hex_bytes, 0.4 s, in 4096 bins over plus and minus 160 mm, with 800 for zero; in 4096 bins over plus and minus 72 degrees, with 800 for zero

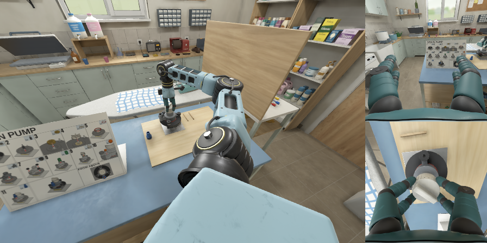R -78 421 590, 0 100 0, 29 0 -96, 35, tips 19 -26 130, 19 25 131, -19 26 131, -19 -26 130. L -440 221 -281, -44 7 89, 90 6 44, 112, tips 19 66 131, 19 -66 131, -19 -66 131, -19 66 131. Base. Head -65 42. Camera 1423, 0 67 74, 100 0 0

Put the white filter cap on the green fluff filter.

805802801807803D59D1880080080080080D80580080F80B8007E680F800800800800800800000800800800800800800800800800800800800800800800800800
